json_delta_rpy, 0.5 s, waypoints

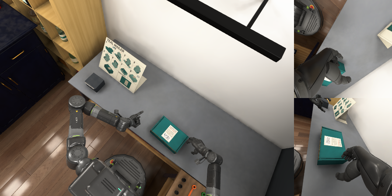R 515 -251 148, -11 10 -99, 52 85 3, 57, tips 15 11 125, 21 83 125, 4 83 125, -12 84 122, -27 85 109. L 462 170 174, 94 -20 -26, 25 -6 97, 48, tips 15 -4 124, 15 -90 126, 7 -44 74, -10 -40 66, -21 -39 59. Base. Camera 131 -34 1374, 36 19 -91, 63 -77 8

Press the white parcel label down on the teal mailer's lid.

{"right": {"position": {"x": 35.1, "y": 60.8, "z": -15.9}, "rotation": {"roll": -6.9, "pitch": -1.1, "yaw": 20.8}, "thumb": {"thumb_x": 0.1, "thumb_y": -0.2, "thumb_z": 0.0}, "index": {"index_x": 0.1, "index_y": 0.2, "index_z": 0.9}, "middle": {"middle_x": 0.4, "middle_y": 0.2, "middle_z": 0.2}, "ring": {"ring_x": 0.0, "ring_y": -0.2, "ring_z": 0.0}, "little": {"little_x": -0.1, "little_y": 0.0, "little_z": 0.0}}, "left": {"position": {"x": -0.1, "y": 0.3, "z": 0.3}, "rotation": {"roll": -0.1, "pitch": 0.0, "yaw": 0.0}, "grip": 0.52, "thumb": {"thumb_x": 0.1, "thumb_y": 1.5, "thumb_z": -0.1}, "index": {"index_x": 0.0, "index_y": -0.9, "index_z": 0.0}, "middle": {"middle_x": 0.0, "middle_y": 0.1, "middle_z": 0.0}, "ring": {"ring_x": -0.1, "ring_y": 0.1, "ring_z": -0.4}, "little": {"little_x": 0.1, "little_y": 0.0, "little_z": -0.8}}}
